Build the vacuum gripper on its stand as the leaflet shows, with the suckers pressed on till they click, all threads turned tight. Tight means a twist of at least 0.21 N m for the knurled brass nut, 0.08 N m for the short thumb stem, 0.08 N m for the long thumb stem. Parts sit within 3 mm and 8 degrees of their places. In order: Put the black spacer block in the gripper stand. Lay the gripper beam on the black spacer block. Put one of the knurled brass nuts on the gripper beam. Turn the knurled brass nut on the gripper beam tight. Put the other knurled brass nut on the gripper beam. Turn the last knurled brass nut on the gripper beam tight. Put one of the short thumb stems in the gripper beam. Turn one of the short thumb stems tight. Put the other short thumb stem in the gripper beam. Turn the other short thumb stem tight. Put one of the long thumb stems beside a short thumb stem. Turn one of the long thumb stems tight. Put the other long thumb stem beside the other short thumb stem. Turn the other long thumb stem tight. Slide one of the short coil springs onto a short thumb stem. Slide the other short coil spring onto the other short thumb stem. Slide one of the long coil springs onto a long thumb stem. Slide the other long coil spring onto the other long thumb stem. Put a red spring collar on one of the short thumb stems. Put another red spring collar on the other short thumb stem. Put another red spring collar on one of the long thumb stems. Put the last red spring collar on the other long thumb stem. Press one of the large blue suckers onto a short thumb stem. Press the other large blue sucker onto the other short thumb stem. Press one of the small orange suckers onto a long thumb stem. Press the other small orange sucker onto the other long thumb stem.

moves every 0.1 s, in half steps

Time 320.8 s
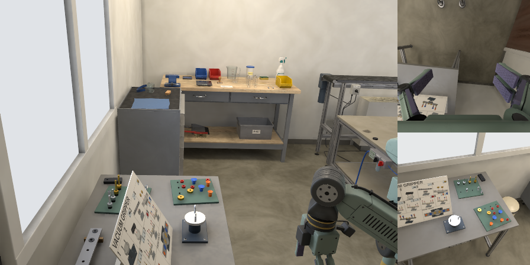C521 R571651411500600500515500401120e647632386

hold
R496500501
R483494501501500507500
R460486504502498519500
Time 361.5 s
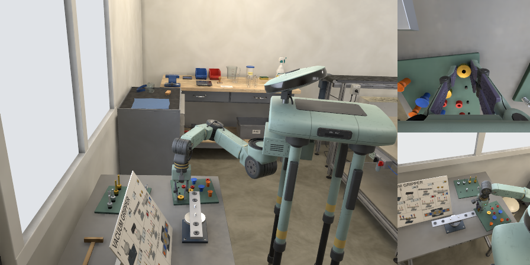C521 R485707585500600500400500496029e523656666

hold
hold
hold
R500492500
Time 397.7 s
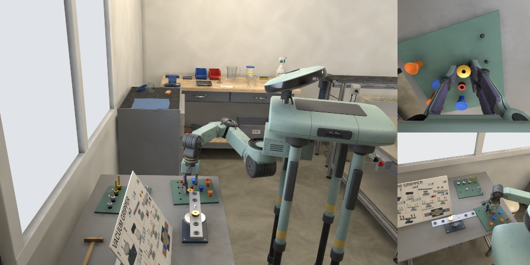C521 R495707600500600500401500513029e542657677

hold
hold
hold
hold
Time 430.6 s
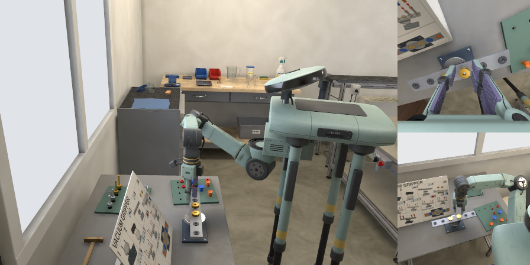C521 R493677539500600500529500596034e499633628

R391508523e488528504
R385516526e487528500
R393522524
R414524520
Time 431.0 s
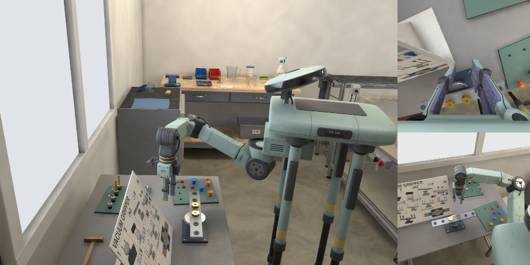C521 R471680544501600500529500596034e497639628

R434524514
R458522508
R477518503
R490510500
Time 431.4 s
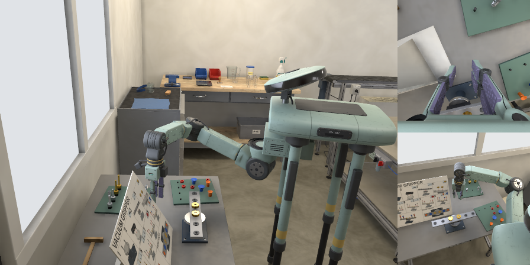C521 R461684546501600500529500596034e495641627

hold
hold
hold
B505498500
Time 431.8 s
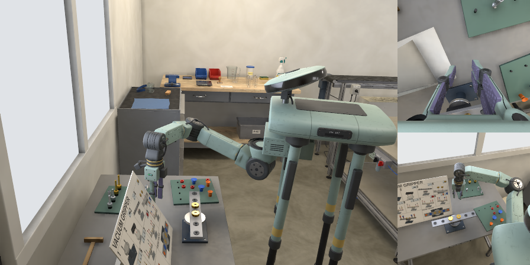C521 R460685546500600500529500596034e495642627

B515493500
B527487500
B532485500
B526488500
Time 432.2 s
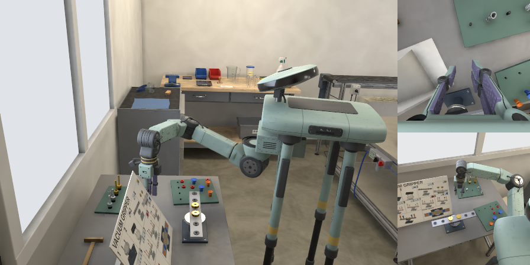C521 R454685551500600500529500596034e487641634

B512494500
hold
hold
hold
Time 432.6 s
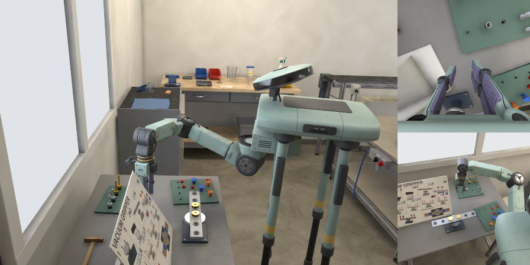C521 R450685554500600500529500596034e485642636

R498502501
hold
hold
hold
R494492502500488500500
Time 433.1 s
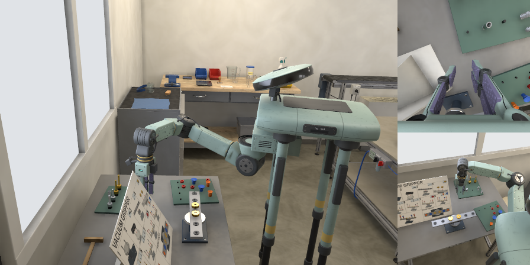C521 R450685554500600500529500596034e485642636

R483484504500474500500
R459482510500456500500
R433488515500442500500
R408498522500434500500
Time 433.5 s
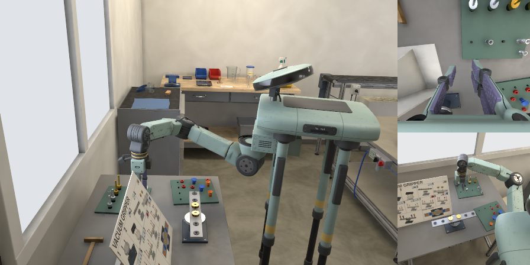C521 R442682556500600500500500600034e483643633

R390508526500428500500
R386516527501426502500e483504457
R393522526501428502500e487500454
R412522521500430503500
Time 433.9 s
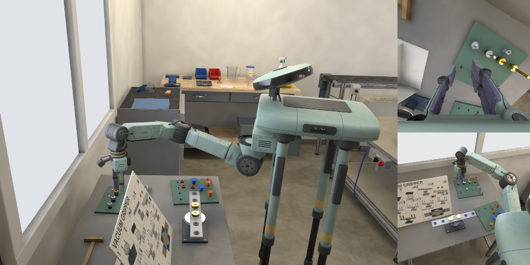C521 R419685561502600500451501587034e480645624

R431524516500436503500
R455522511501452504500
R474516506501470504500
R491508502500486503500
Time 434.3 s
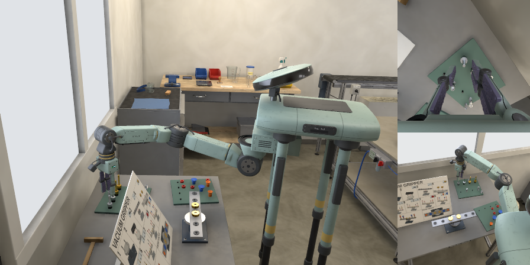C521 R409689564501600500423501564034e478647619

R497504500
hold
hold
hold
R500512500
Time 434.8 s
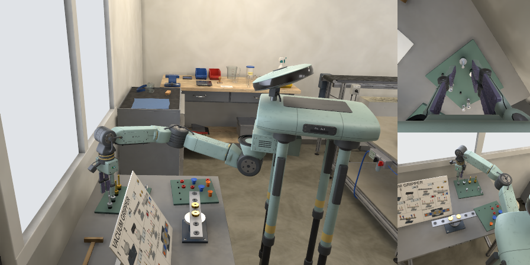C521 R409690564500600500422500563034e478648619

R500524497
R500542497
R502550499
R500550500
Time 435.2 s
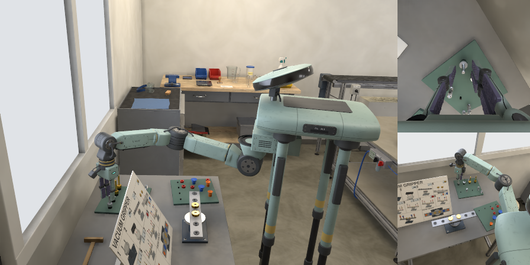C521 R409697563500600500422500563034e477651621

R500546500
R500534500
R500520500
R500510500
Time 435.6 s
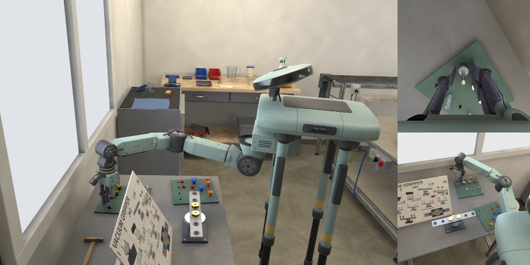C521 R409704563500600500422500563034e477655622

hold
hold
R500498500500500500466
hold
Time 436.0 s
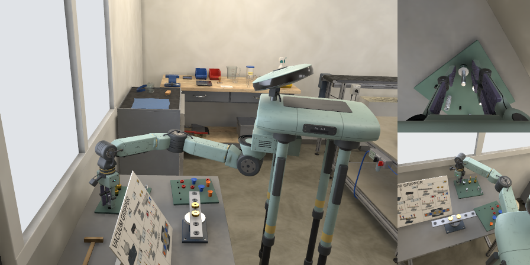C521 R409705563500600500422500563034e477655622

hold
hold
hold
hold
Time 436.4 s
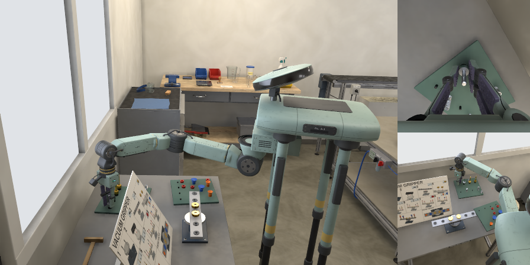C521 R409705563500600500422500563020e477655622

hold
hold
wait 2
R500490500
R500478500500498500500
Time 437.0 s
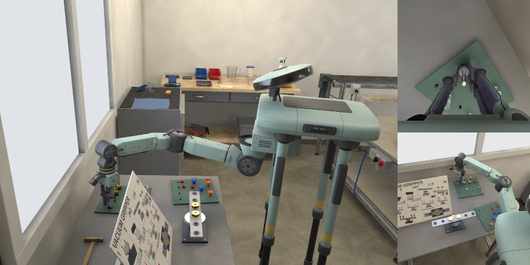C521 R409704563500600500422500563020e477655622

R506464501500492500500
R514456504500482500500
R536452507500456500500
R560452508502430499500
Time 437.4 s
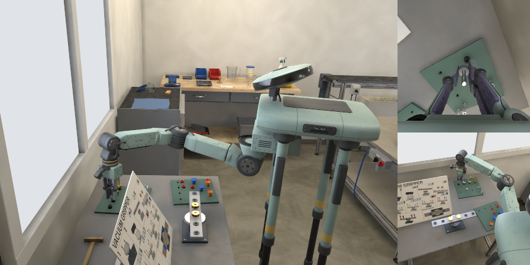C521 R414695564500600500410500544020e478651624

R587456500502410499500
R602456490500400500500e525474554
R609462479500398497500e527466543
R613466469500396497500
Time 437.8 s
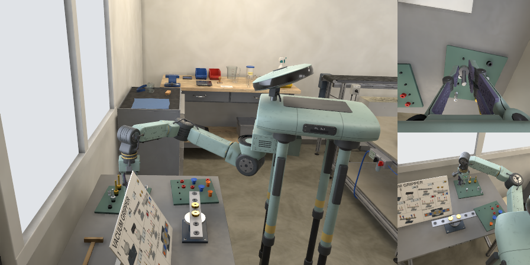C521 R432687563499600500401499484020e483645635

R613472459502396496500
R611474453500396497500e503492500
R607478448500398497500e504474489
R607480442500394497500e499478480
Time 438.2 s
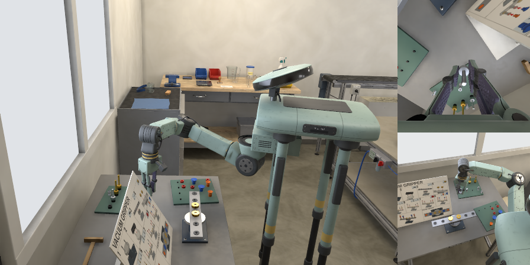C521 R454682554499600500438499421020e485641636

R607480438500394497500
R604484435500396497500
R601486434500396497500e479502445
R599488429499396498500e488480440
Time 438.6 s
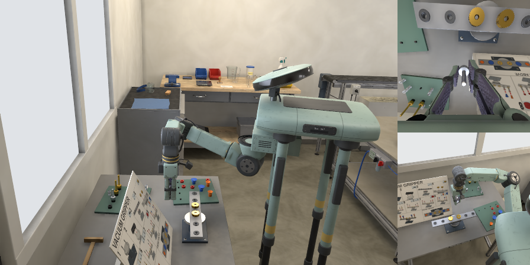C521 R479678539500600500519500402020e482641628

R597488423499394498500e486484424
R588492422500398500500e480504411
R576496419499398498500e480516401
R563498419499398498500e487512403
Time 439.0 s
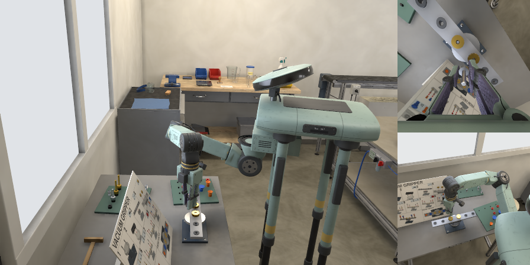C521 R496676522500600500581500441020e479640610

R543500429500404500500e500490423
R529504441500412500500e501494438
R516504459500438500500
R506506475497464500500
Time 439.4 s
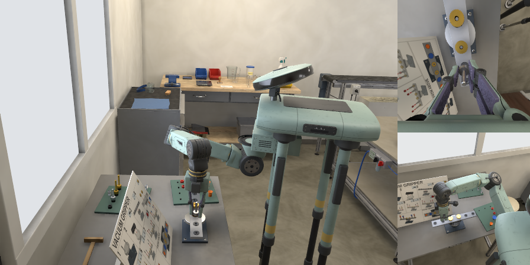C521 R502677511500600501600500492020e478640596

R501504489497482500500
hold
hold
hold
hold
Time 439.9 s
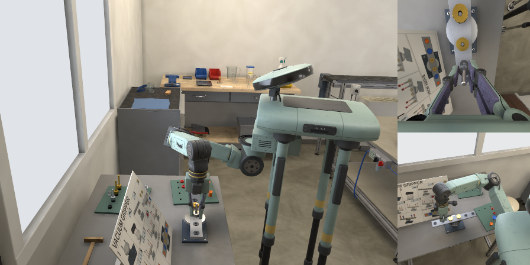C521 R502677511500600500600500496020e478641594

R502518499
R502536499
R502540499
R500530500
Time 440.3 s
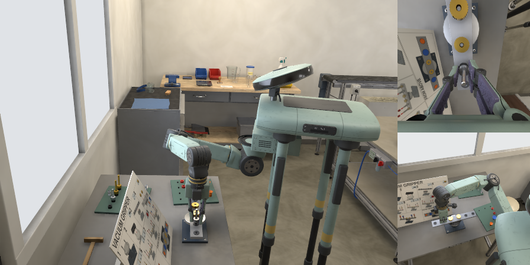C521 R502684510500600500600500496020e477643595

R501516502
hold
hold
R500504500502544499500
